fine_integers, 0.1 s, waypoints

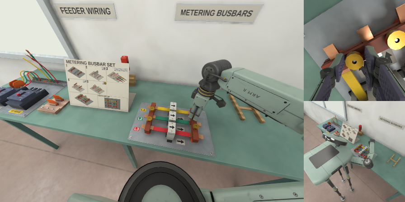R 603 -137 79, -1 0 -100, -88 47 0, 32. Base. Head 12 45. Camera 235 17 501, 69 15 -71, 21 -98 0
60302,-13723,7855,16118,-26882,-13,3194,0,0,0,2091,7842

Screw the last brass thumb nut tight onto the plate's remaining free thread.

60365,-13701,7801,22114,-22221,17,3196,0,-11,-3,2053,7827
